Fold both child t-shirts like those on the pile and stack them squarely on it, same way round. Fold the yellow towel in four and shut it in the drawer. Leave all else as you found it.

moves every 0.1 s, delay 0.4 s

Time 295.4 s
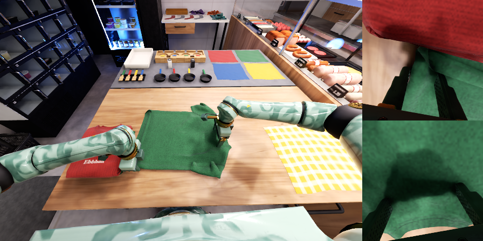C552 R545637330500600500500500600090e604559296 L452636297499600500500500600036e386576268 E496552

hold
hold
hold
hold
hold
hold
hold
hold
hold
hold
hold
R500503499
hold
R501502499
hold
hold
hold
hold
hold
hold
hold
hold
hold
R500503500
hold
R500502499
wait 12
L500502499500500499492
hold
L499502499499500500495
hold
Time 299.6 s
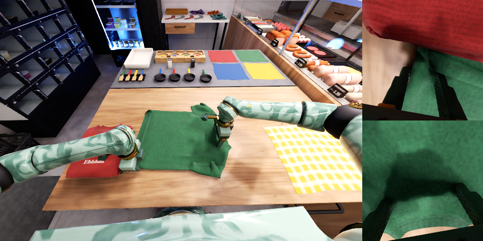C552 R545637330500600500500500600090e604559296 L452636297499600500500500600036e386576268 E496552

L499502499499500500495
hold
L500502499499500500497
hold
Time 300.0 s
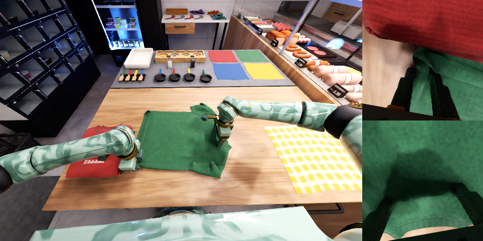C552 R545637330500600500500500600090e604559296 L452636297500600501500499600024e385576268 E496552

L499502498499500500496
hold
L500502499500500500495
hold
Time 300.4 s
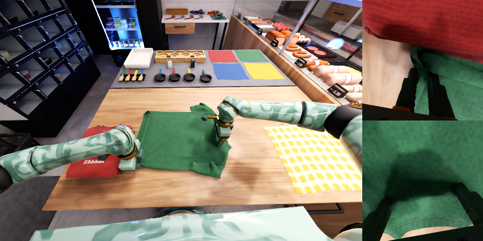C552 R545637330500600500500500600090e604559296 L452636297500600500500500600016e385576268 E496552

L500502498499500501494
hold
L500502499
hold
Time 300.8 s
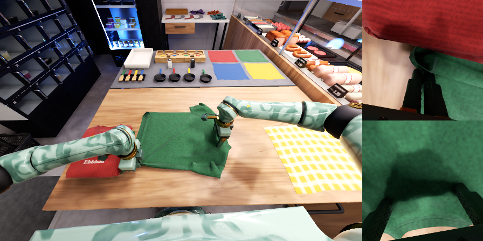C552 R545637330500600500500500600090e604559296 L452636297500600501500499600006e385576268 E496552

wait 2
R502502499 L501499498
R503503498 L502497497
R507503497 L506496497
R512503495 L510495496
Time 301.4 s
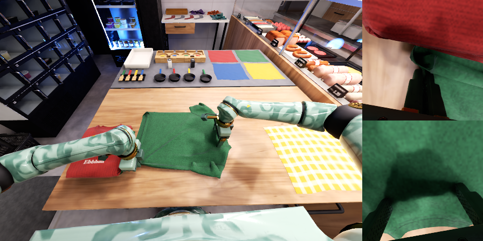C552 R545637330500600500500500600090e604559296 L452636297499600500500500600003e386576268 E496552

R514503494 L512496495
R514503493 L512498494
R513503494 L512499494
R514503494 L511500494
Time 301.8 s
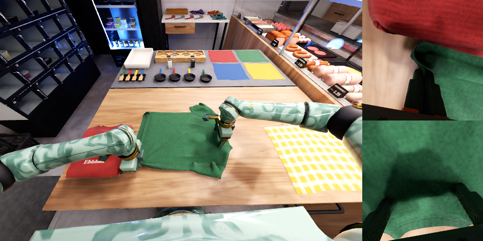C552 R547637330500600500500500600090e606559295 L454635296500600500500500600003e386576269 E496552

R514503494 L512500494
R514503494 L512499494
R514503494 L512499494
R514503493 L512499494
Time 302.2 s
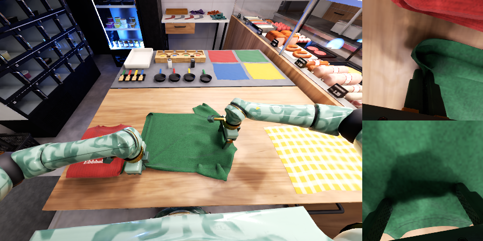C552 R552637327500600500500500600090e610558292 L459634294499600500500500600003e390577272 E496552

R514503493 L512499494
R514503494 L511500494
R514503494 L512500495
R513503494 L512499495
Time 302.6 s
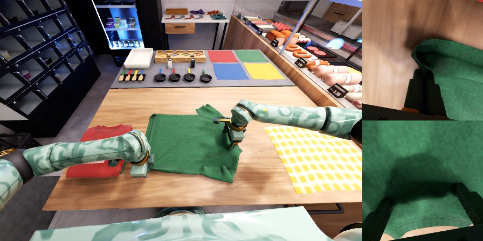C552 R558637325500600500499500600090e614557288 L464634291500600500500500600003e393579274 E496552

R511503495 L509499495
R508503496 L506500496
R505503497
L502500500
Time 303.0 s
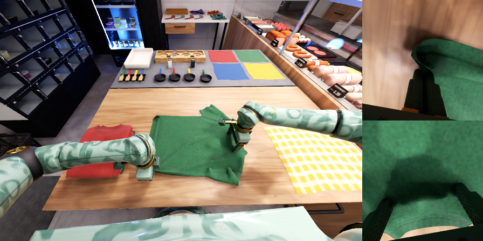C552 R563637323500600500500500600090e618556285 L470634289500600500500500600003e398580277 E496552

hold
L500499500
hold
R502501498500500500497
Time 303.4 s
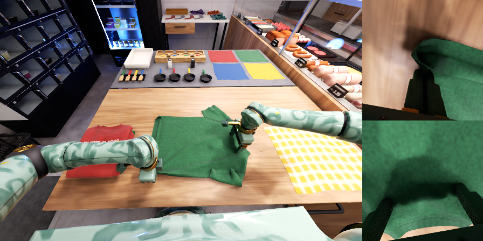C552 R566637322500600500499500600090e620555283 L472634288500600500500500600003e400581278 E496552

R502495498500502500500
R500488497500504500494
R498482496500507500496
R497481493500510499496
R496484491500513500500
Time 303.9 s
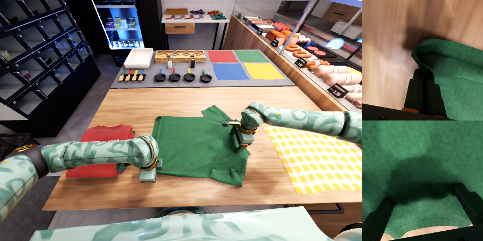C552 R566637322500600500499500600087e620555282 L472634288500600500500500600003e400581278 E496552

R496488489500515500494
R495490485500515500500
R493489483500515500495
R493490481500516500500
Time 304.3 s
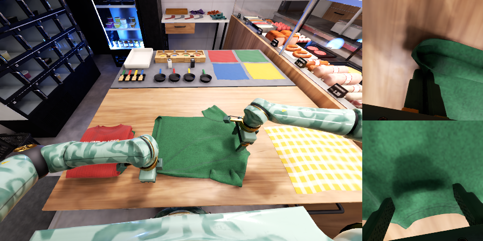C552 R565631320500600500510500599077e622553281 L472634288500600500500500600003e400581278 E496552

R493492480499516500494
R493494480499515500500
R493496480500515500496
R494498481500515500500
